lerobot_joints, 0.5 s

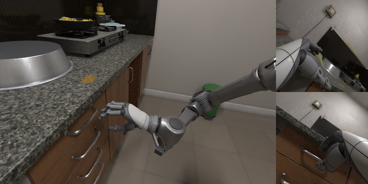R joints 29 31 -58 102 -61 -59 97, 664 -65 44, 89 8 -45, 45 4 89, 42, tips 14 22 134, 25 80 135, 6 80 135, -11 80 132. L joints 10 36 20 125 83 -42 49, 596 322 247, 32 -95 -2, -89 -29 -35, 104, tips 9 10 133, 25 -112 135, 7 -113 135, -11 -113 131. Torso joints 508. Camera 481 288 399, 19 -85 -50, -97 -24 5
{"right_j1.pos": 29.4, "right_j2.pos": 31.1, "right_j3.pos": -58.4, "right_j4.pos": 102.4, "right_j5.pos": -61.3, "right_j6.pos": -59.1, "right_j7.pos": 96.6, "right_grip.pos": 40, "right_thumb_x.pos": 13.9, "right_thumb_y.pos": 21.8, "right_thumb_z.pos": 133.9, "right_index_x.pos": 25.3, "right_index_y.pos": 79.8, "right_index_z.pos": 135.4, "right_middle_x.pos": 6.3, "right_middle_y.pos": 80.1, "right_middle_z.pos": 135.0, "right_ring_x.pos": -11.4, "right_ring_y.pos": 80.2, "right_ring_z.pos": 131.8, "left_j1.pos": 9.5, "left_j2.pos": 35.7, "left_j3.pos": 20.0, "left_j4.pos": 125.4, "left_j5.pos": 83.4, "left_j6.pos": -41.9, "left_j7.pos": 49.3, "left_grip.pos": 100, "left_thumb_x.pos": 8.8, "left_thumb_y.pos": 9.9, "left_thumb_z.pos": 133.1, "left_index_x.pos": 24.9, "left_index_y.pos": -112.5, "left_index_z.pos": 134.8, "left_middle_x.pos": 6.5, "left_middle_y.pos": -112.5, "left_middle_z.pos": 135.3, "left_ring_x.pos": -11.4, "left_ring_y.pos": -113.2, "left_ring_z.pos": 131.3, "t1.pos": 508.2}

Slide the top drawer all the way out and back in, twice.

{"right_j1.pos": 24.7, "right_j2.pos": 32.2, "right_j3.pos": -60.4, "right_j4.pos": 115.0, "right_j5.pos": -61.8, "right_j6.pos": -65.4, "right_j7.pos": 88.4, "right_grip.pos": 79, "right_thumb_x.pos": 10.2, "right_thumb_y.pos": 0.6, "right_thumb_z.pos": 134.1, "right_index_x.pos": 25.3, "right_index_y.pos": 101.3, "right_index_z.pos": 135.5, "right_middle_x.pos": 6.3, "right_middle_y.pos": 101.5, "right_middle_z.pos": 135.1, "right_ring_x.pos": -11.5, "right_ring_y.pos": 101.8, "right_ring_z.pos": 131.3, "left_j1.pos": 9.6, "left_j2.pos": 35.7, "left_j3.pos": 20.0, "left_j4.pos": 125.4, "left_j5.pos": 83.2, "left_j6.pos": -41.9, "left_j7.pos": 49.5, "left_grip.pos": 100, "left_thumb_x.pos": 8.8, "left_thumb_y.pos": 9.9, "left_thumb_z.pos": 133.1, "left_index_x.pos": 24.9, "left_index_y.pos": -112.5, "left_index_z.pos": 134.8, "left_middle_x.pos": 6.5, "left_middle_y.pos": -112.5, "left_middle_z.pos": 135.3, "left_ring_x.pos": -11.4, "left_ring_y.pos": -113.2, "left_ring_z.pos": 131.3, "t1.pos": 507.4}
